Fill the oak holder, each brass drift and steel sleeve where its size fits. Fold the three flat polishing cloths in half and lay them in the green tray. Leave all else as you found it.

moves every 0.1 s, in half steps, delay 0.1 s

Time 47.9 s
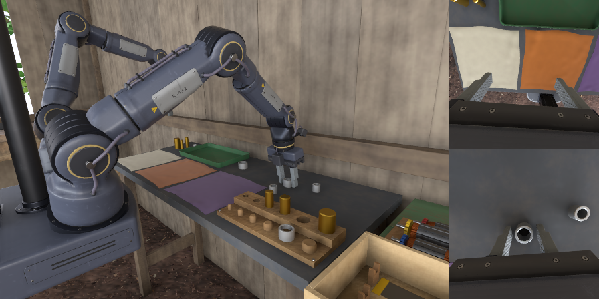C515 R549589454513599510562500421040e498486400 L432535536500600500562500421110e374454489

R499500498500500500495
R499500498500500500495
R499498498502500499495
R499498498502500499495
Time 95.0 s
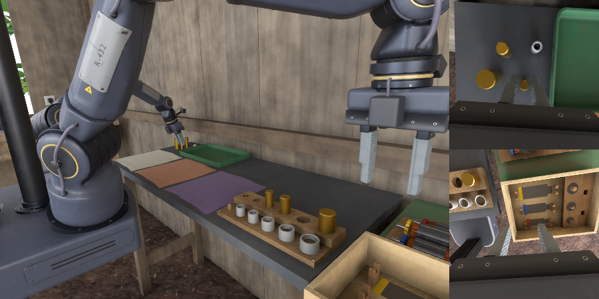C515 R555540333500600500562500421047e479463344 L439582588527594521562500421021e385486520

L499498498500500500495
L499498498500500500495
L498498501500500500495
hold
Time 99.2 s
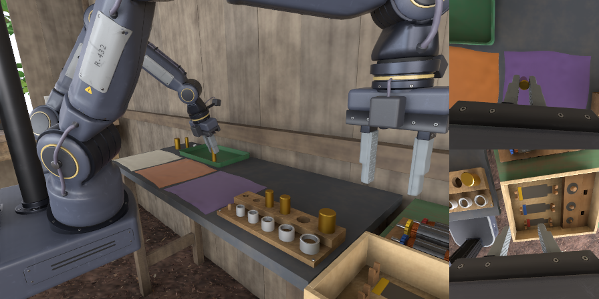C515 R555540333500600500562500421047e479463344 L489564474526594521562500421015e415457457

L531498425
L531498425
L530498423
L529498426
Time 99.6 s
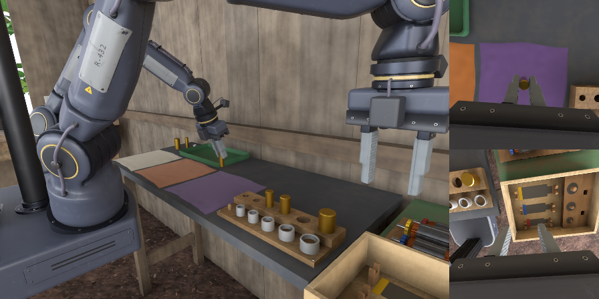C515 R555540333500600500562500421047e479463344 L496564458526594521562500421015e419460447

L530498423
L531498425e522522464
L530498423e522524464
L531498422
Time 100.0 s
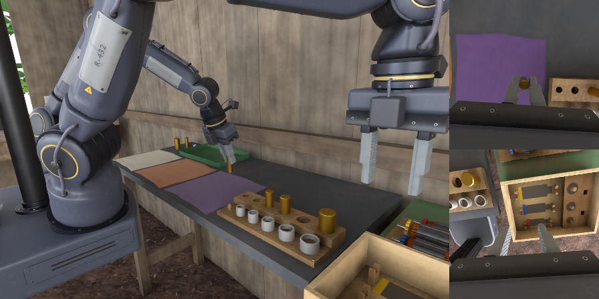C515 R555540333500600500562500421047e479463344 L503564442526594521562500421015e424464439

L530498423
L531502425
L528508430
L519522448
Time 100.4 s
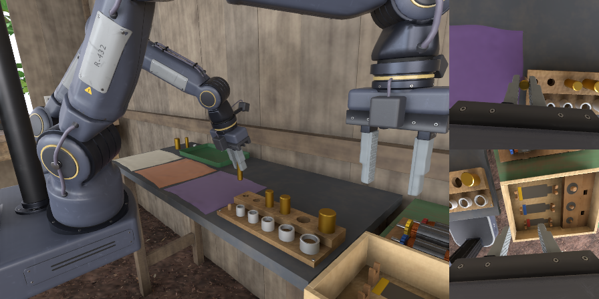C515 R555540333500600500562500421047e479463344 L510565427526594521562500421015e428471431

L509532474
L502532493
L499524498
hold
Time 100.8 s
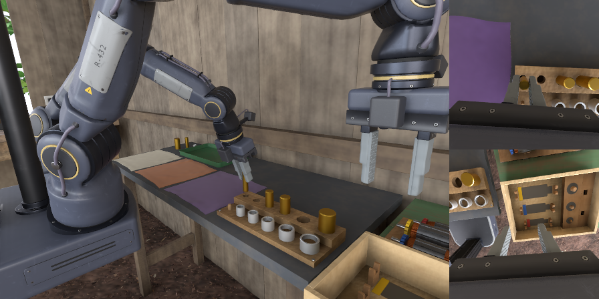C515 R555540333500600500562500421047e479463344 L512572423526594521562500421015e431475428

hold
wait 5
L497498503
hold
hold
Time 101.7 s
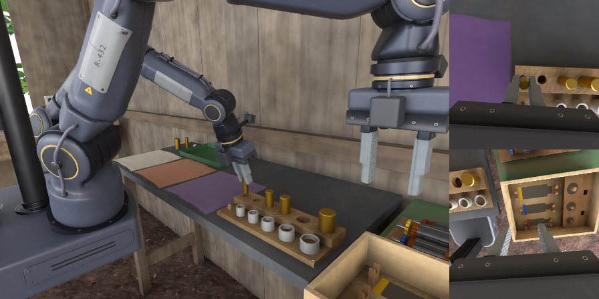C515 R555540333500600500562500421047e479463344 L512572423526594521562500421015e431475428

L497498500
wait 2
L497500500
L497504500
L497508500
L497510500
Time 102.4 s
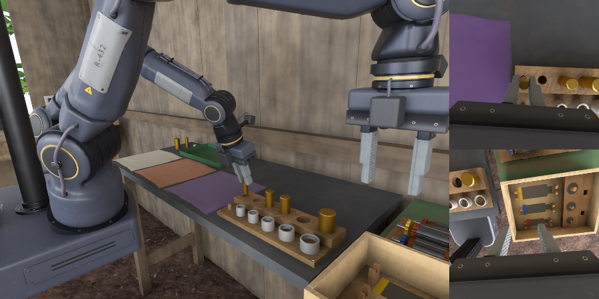C515 R555540333500600500562500421047e479463344 L512573423527594521562500421015e432475427

L497510500
L497510500
L497510500
L497510500
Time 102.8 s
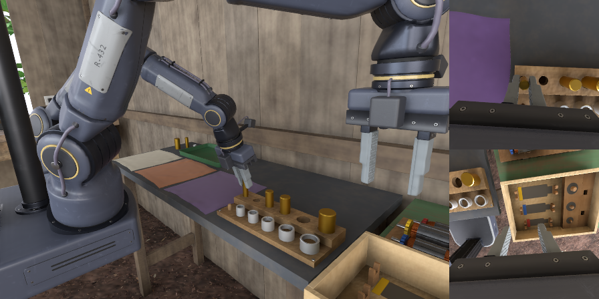C515 R555540333500600500562500421047e479463344 L512576423526594521562500421015e433477427

L497510500
L497508500
L497506500
L497504500
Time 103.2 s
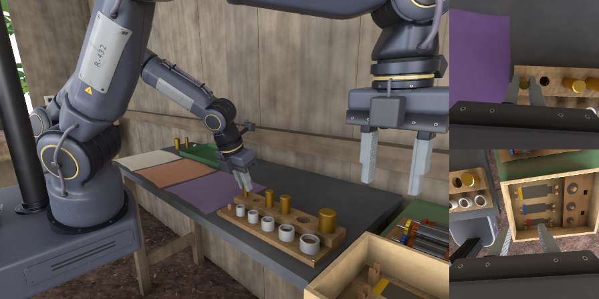C515 R555540333500600500562500421047e479463344 L512578423527594521562500421015e433478426

L497504500
hold
hold
L497500500500500500515
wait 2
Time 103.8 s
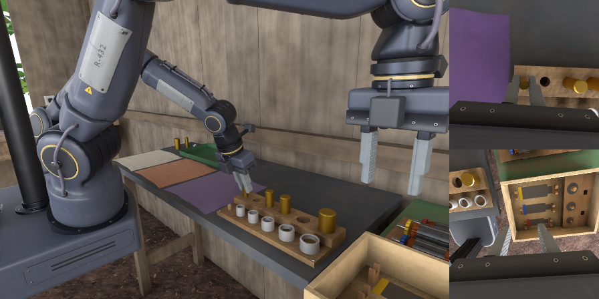C515 R555540333500600500562500421047e479463344 L512579423527594521562500421015e433478426

hold
hold
hold
hold
L498478501
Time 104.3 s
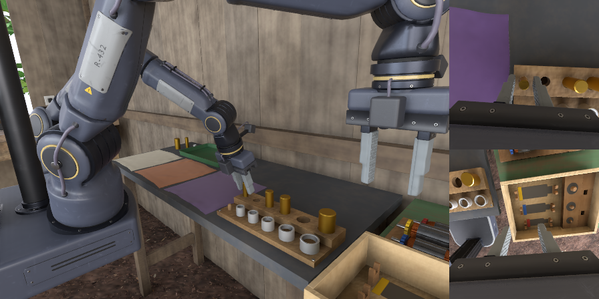C515 R555540333500600500562500421047e479463344 L511579423526594521562500421030e434478426

L497458503
L493438511
L486434524
L478452555
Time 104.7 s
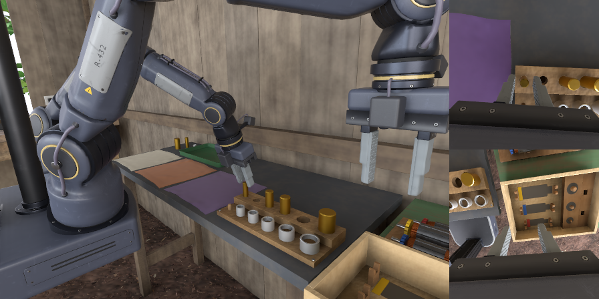C515 R555540333500600500562500421047e479463344 L511570425527594521562500421030e430472429

L467478582
L463496599
L463498599
L461500597
